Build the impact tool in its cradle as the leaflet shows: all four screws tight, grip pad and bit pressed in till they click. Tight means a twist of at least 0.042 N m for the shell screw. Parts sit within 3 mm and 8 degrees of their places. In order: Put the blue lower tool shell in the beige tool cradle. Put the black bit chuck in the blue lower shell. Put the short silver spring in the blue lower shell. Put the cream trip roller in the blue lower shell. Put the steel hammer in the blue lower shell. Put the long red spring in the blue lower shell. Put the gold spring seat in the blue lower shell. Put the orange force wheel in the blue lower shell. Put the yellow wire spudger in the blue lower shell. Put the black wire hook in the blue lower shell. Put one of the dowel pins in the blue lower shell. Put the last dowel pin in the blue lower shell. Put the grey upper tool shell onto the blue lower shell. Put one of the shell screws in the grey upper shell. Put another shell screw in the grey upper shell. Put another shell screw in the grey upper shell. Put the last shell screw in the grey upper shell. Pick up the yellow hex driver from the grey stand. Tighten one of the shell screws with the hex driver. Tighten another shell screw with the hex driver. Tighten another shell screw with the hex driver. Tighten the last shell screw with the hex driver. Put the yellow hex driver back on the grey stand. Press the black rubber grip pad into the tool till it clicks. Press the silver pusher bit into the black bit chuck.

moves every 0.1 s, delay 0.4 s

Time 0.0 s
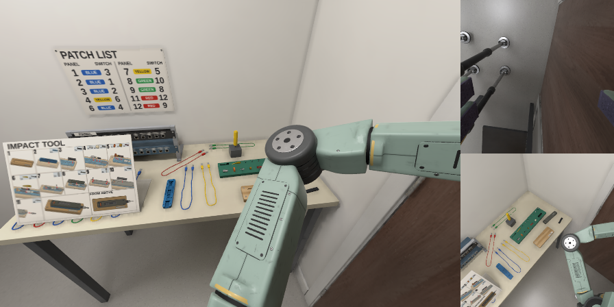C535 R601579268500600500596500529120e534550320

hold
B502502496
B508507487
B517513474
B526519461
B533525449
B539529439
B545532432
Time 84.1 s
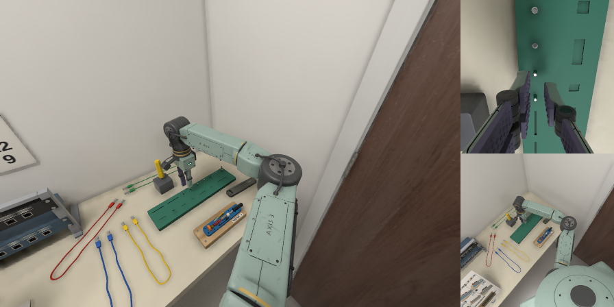C535 R458629380500600499568499427015e531575327

R501507500
R501508500
R500507500
R500505500
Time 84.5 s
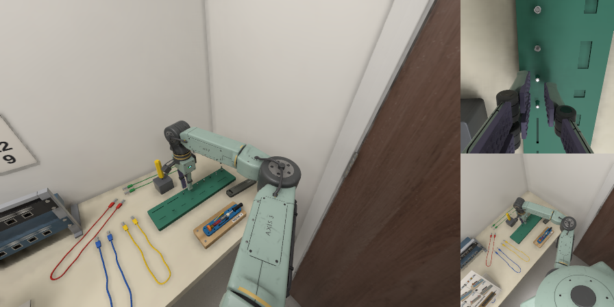C535 R458630380500600500568500427015e531575327

hold
hold
R500499500500500500485
hold
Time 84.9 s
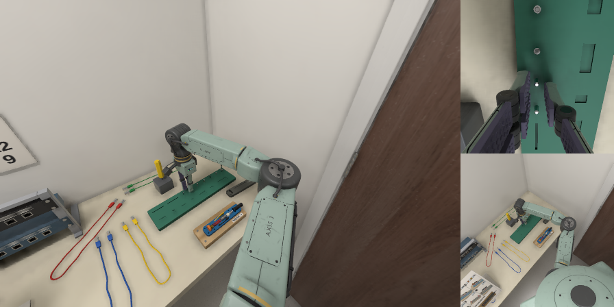C535 R458633380500600500568500427015e532577327

hold
hold
hold
hold
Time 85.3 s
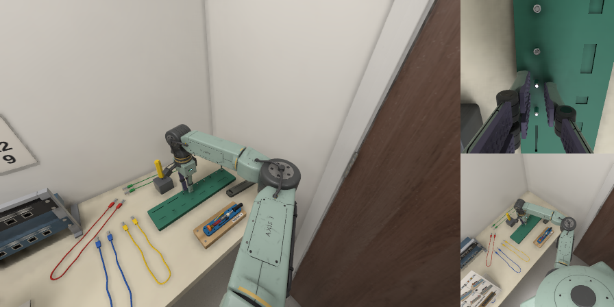C535 R458633380500600500569500427014e532577327

hold
hold
R500486500
R503472499
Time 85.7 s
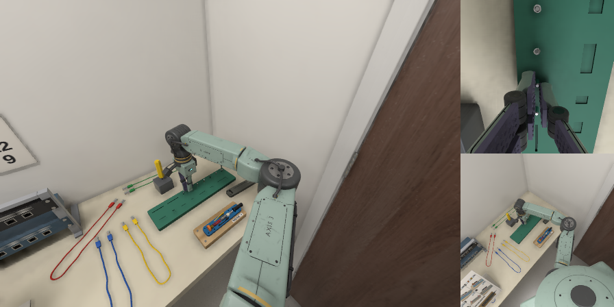C535 R458633380500600500569500427004e532577327

R514465491
R526470481500501500500
R537480474e540496478
R544491469500501500500e545501473
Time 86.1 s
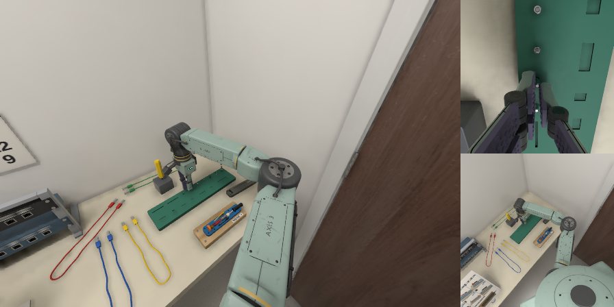C535 R458629380500600500569500427004e532576327

R547498468499501500500
R547499467499502500500
R547498467
R545500468499501500500
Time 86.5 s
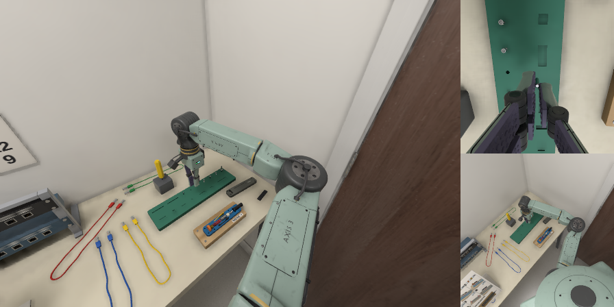C535 R470619371499600502568502427004e542570321

R537509474499501500500
R527519481
R515524489
R505522496500500500500
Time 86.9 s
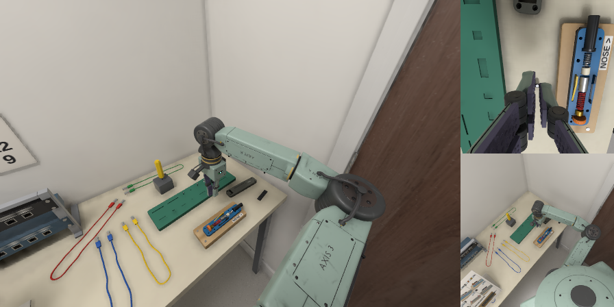C535 R490618357499600502566502425004e561571306

R501513499
R500505500
hold
hold
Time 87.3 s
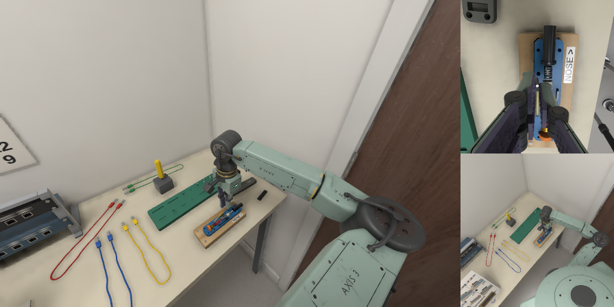C535 R499625350499600501566502425004e570576295

R500501500499500499500
R499502500497500498500
R499504500496500497500
R499505500
R500506500
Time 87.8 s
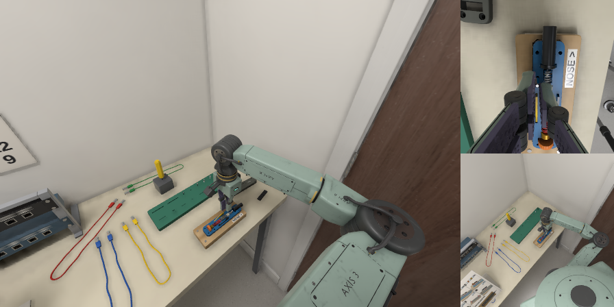C535 R499628350499600502566502425004e571577294

hold
hold
hold
R500500500500500500514
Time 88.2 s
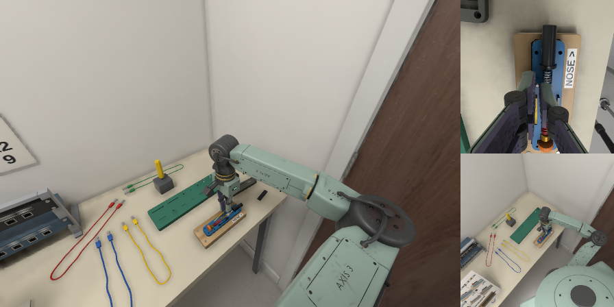C535 R499629350502600498566497425004e569577297

R500500500500500500504
R500496500
R500484500
R494475503500500500505
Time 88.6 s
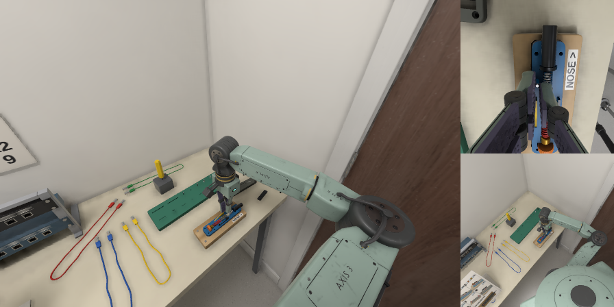C535 R499630350502600498566497425004e569577297

R480475511
R466483519
R458494523501499501500
R455502525
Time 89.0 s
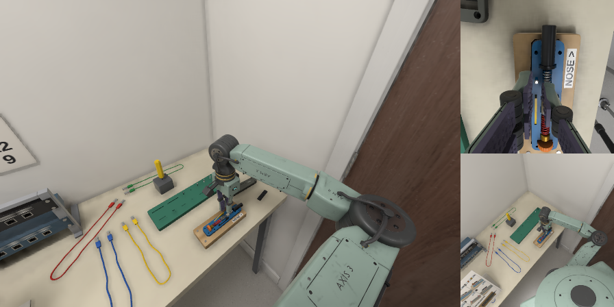C535 R499627350502600498566497425010e569576297

R454505526501499501500
R453505526
R453505526501499501500
R455506525502499501500
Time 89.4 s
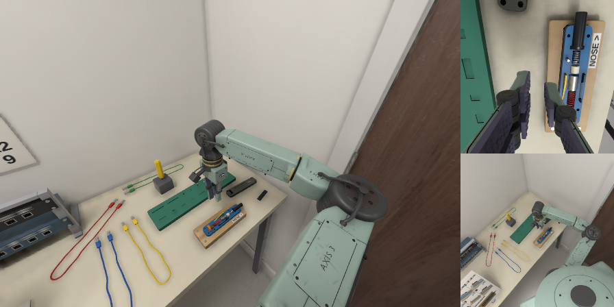C535 R487620357501600498566498425015e560571307

R460510523502499501500
R469516518
R482520510501499500500
R494520504
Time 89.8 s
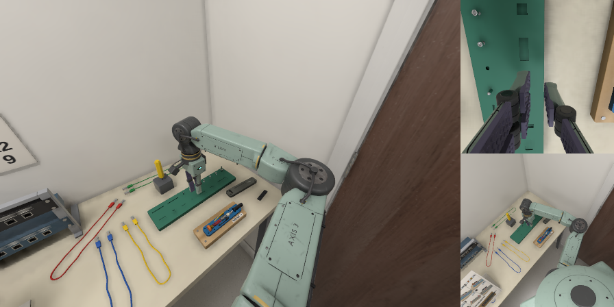C535 R467622368501600498567498426015e543571321

hold
R501504500501500501500
hold
hold
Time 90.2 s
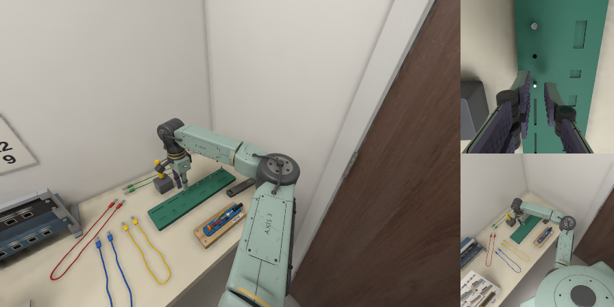C535 R454628376500600499568499427015e530573328

hold
R500505500
R499510500500500500485
R499509500
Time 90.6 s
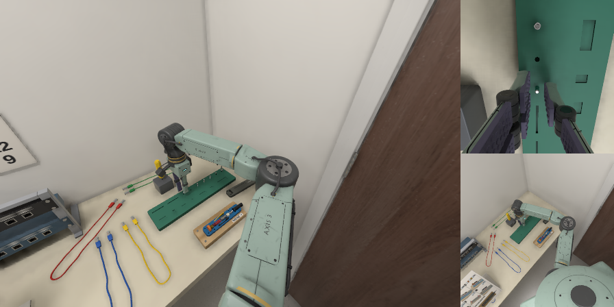C535 R454631376500600500568500427015e530575328

hold
hold
hold
hold
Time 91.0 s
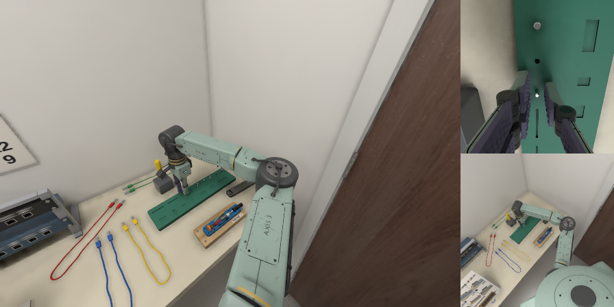C535 R454633376500600500568500427013e530576328

hold
hold
R500487500
R502474499500501500500
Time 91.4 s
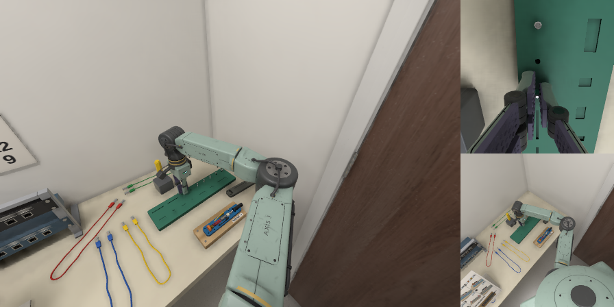C535 R454633376500600500568500427004e530576328

R509466490500507500500
R518468479500515500500e520485489
R526479469500522500500e532491483
R533491462500527500500
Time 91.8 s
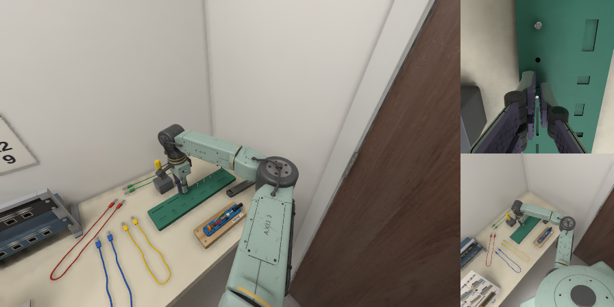C535 R454630376500600500568500427004e530575328

R535498458499530500500
R536498457499530500500
R535498458499530500500
R535499458499530500500
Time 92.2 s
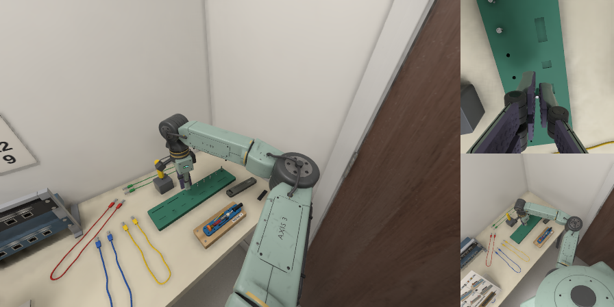C535 R464619364500600502544502410004e543569321

R535500458499530500500
R533501461499528500500
R527510468499523500500
R518519478499516500500
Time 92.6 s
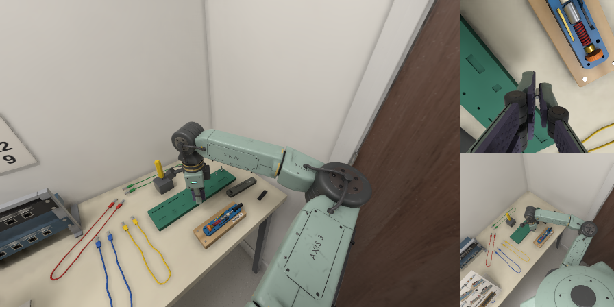C535 R476618349500600502508502400004e556567310

R509523489499508500500
R503521496
R501513499
hold
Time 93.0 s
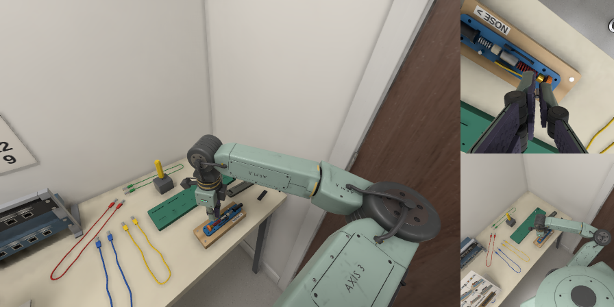C535 R489620334500600502472502404004e569565295

hold
hold
R500501500
R500504500
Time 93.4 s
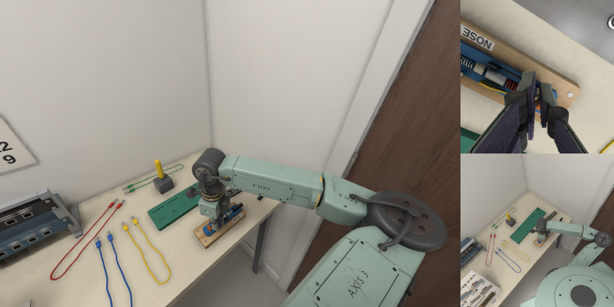C535 R490627332500600502468502405004e571569292

R500506500
R499506500
R499504500
R500502500
hold
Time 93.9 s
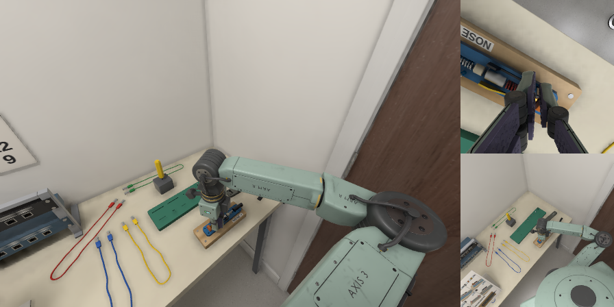C535 R490629332500600502468502405004e571569292

hold
R500500500500500500514
R500500500500500500504
R501493501
R502481503500499500500
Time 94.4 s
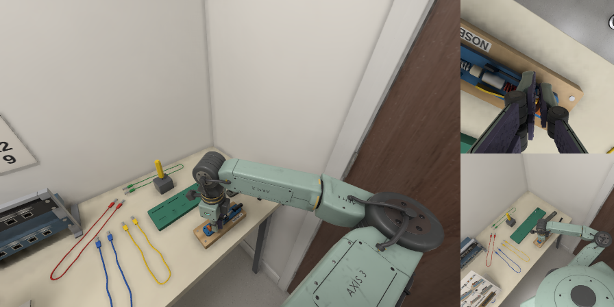C535 R490630332500600502468502405004e571570292

R505477512500494500538
R510485524500488500500
R514495532500483499500
R515499536500481499500
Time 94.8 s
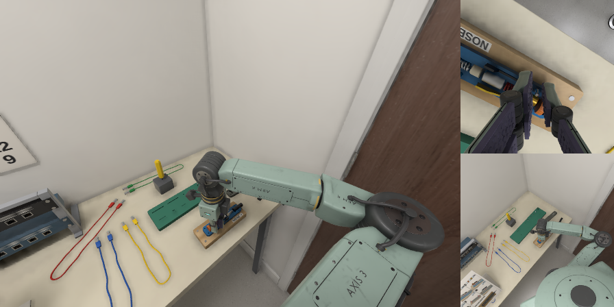C535 R490628332500600502468502405010e571568292

R515500536499481500500
R515500536500481500500
R516500535500481500500
R515500535500481499500
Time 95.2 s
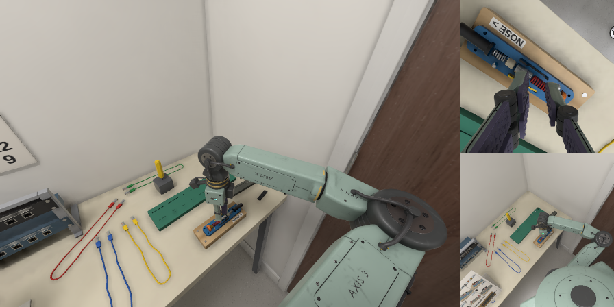C535 R494622341500600502482502402022e571568293

R515501535501482499500
R515501536501481500500
R515500535500482500500
R515500535500482500500
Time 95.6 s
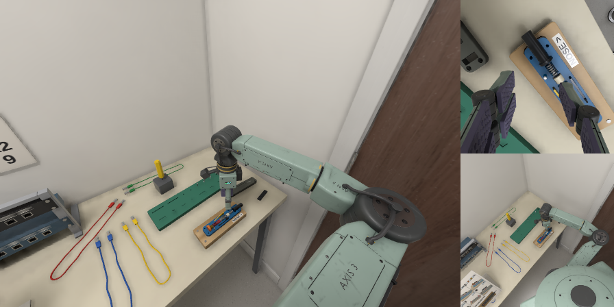C535 R501622356500600500511500401048e569571297

R515500536501481500500
R515500535501481500500
R513504530501484499500
R509513520501490499500
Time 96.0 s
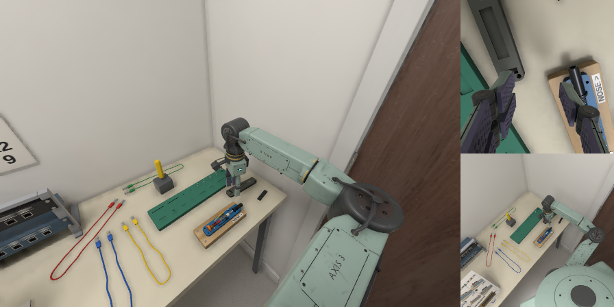C535 R508622373500600500540500408048e564573304

R504515510501495499500
hold
hold
R500500500
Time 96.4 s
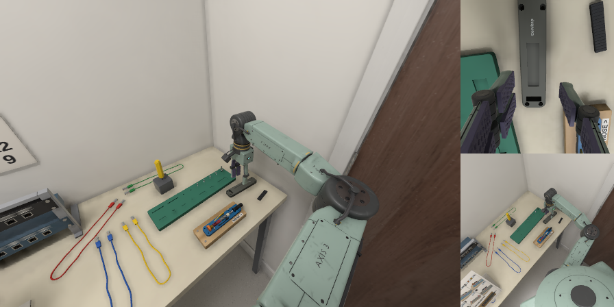C535 R514623385499600499559500420048e559574308

hold
hold
R501507500500502500500
R503515500500503501500
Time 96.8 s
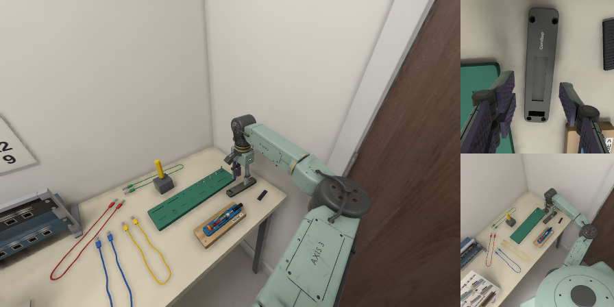C535 R515627387500600500563500422048e559575309

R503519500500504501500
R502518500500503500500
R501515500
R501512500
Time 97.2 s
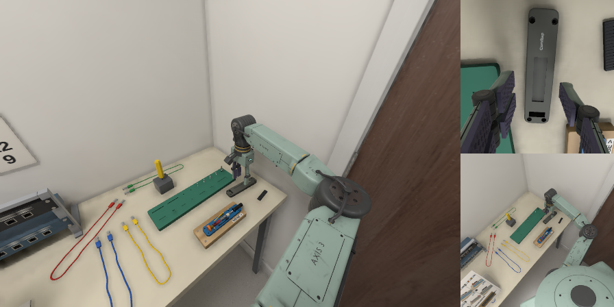C535 R515629387500600500562500421048e559577309

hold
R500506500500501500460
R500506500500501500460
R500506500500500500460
